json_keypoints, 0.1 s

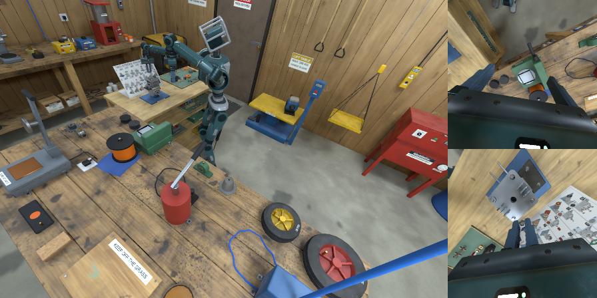R 579 -292 1114, 0 0 -100, 98 18 0, 12. L 390 357 1351, 0 0 -100, 0 100 0, 110. Base. Camera 433 1571 1887, -26 -67 -69, -96 25 12
{"right": {"points": [579.7, -291.9, 1234.3, 563.5, -294.6, 1114.3, 595.0, -288.9, 1114.2]}, "left": {"points": [389.7, 357.4, 1470.8, 390.0, 422.1, 1350.7, 390.3, 292.1, 1350.9]}, "base": [0.0, 0.0, 0.000]}

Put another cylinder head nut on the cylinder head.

{"right": {"points": [598.9, -264.7, 1226.3, 589.4, -266.2, 1106.3, 609.1, -262.7, 1106.4]}, "left": {"points": [389.2, 357.2, 1471.1, 389.6, 421.9, 1350.9, 389.9, 291.9, 1351.3]}}
